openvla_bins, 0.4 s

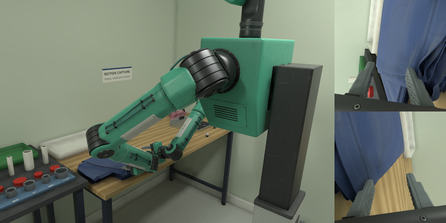R -122 233 1425, -75 13 64, -22 -97 -6, 50. L -227 259 1306, -73 10 67, 21 98 7, 50. Base. Camera 702, 3 -96 -27

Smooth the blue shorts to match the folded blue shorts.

130 136 128 128 128 128 117 129 135 128 128 128 128 115 128 128 128
